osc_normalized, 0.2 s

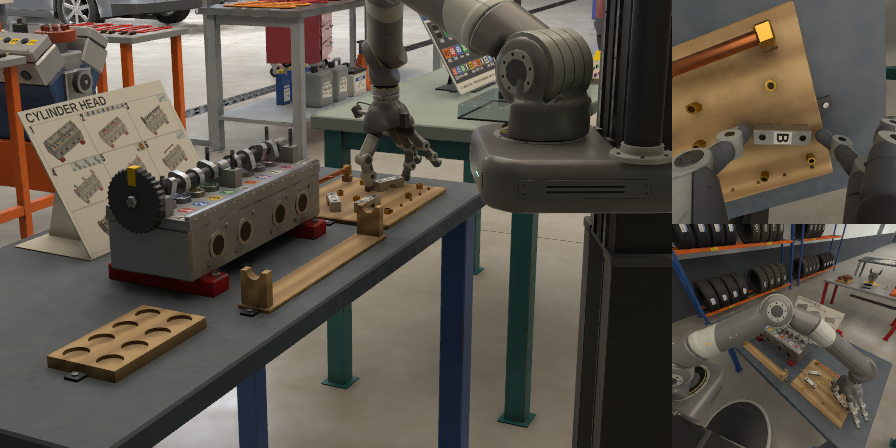R 290 -642 40, -3 -3 -100, -73 -69 4, 88, tips 0 -57 176, 30 122 159, 0 54 178, -30 125 157. Base. Camera 327 1646 614, 3 -96 -29, -100 -3 -1

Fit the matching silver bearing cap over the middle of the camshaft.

[0.000, 0.000, 0.000, 0.000, 0.000, 0.000, -0.04, 0.000, 0.034, 0.001, 0.000, -0.010, 0.009, 0.000, -0.030, 0.000, 0.000, 0.000, 0.000, 0.000, 0.000, 0.000]
